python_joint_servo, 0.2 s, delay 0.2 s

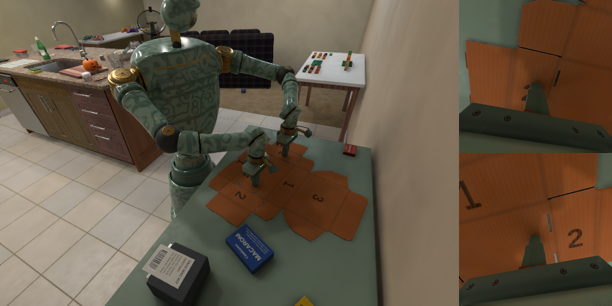R joints 79 4 -84 64 101 -103 -97, 540 -1 15, 0 0 -100, 16 -99 0, 0. L joints 80 45 -89 96 103 -94 -91, 501 237 15, 1 0 -100, 15 -99 1, 0. Torso joints 287. Base. Camera 960 -458 638, -63 50 -60, 65 76 -5
right.servo_j([1.372, 0.069, -1.460, 1.121, 1.767, -1.799, -1.693])
right.gripper.move(0.000)
left.servo_j([1.396, 0.790, -1.554, 1.677, 1.796, -1.637, -1.586])
left.gripper.move(0.000)
torso.move(0.287)
base.move(0.000, 0.000, 0.000)

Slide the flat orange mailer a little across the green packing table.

right.servo_j([1.407, 0.082, -1.454, 1.160, 1.821, -1.852, -1.656])
left.servo_j([1.438, 0.805, -1.551, 1.712, 1.852, -1.682, -1.554])
